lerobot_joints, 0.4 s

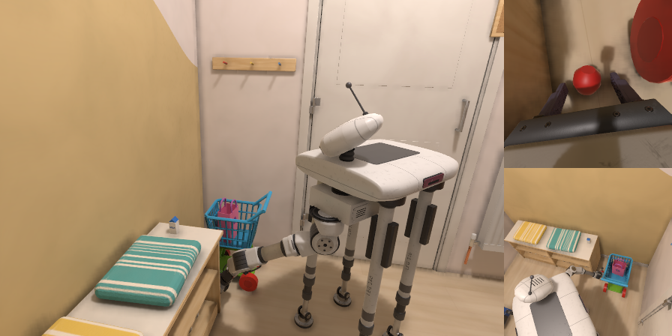R joints 43 65 127 62 147 47 -107, 455 -570 28, 41 -39 -82, -69 -72 0, 80. Torso joints 155. Camera 1020 661 1259, -52 -78 -33, -84 55 2
{"j1.pos": 43.0, "j2.pos": 64.6, "j3.pos": 127.1, "j4.pos": 62.0, "j5.pos": 147.4, "j6.pos": 47.4, "j7.pos": -106.9, "grip.pos": 73, "t1.pos": 155.2}

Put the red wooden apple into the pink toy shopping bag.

{"j1.pos": 44.7, "j2.pos": 62.9, "j3.pos": 126.3, "j4.pos": 56.6, "j5.pos": 145.7, "j6.pos": 44.1, "j7.pos": -104.4, "grip.pos": 73, "t1.pos": 155.3}
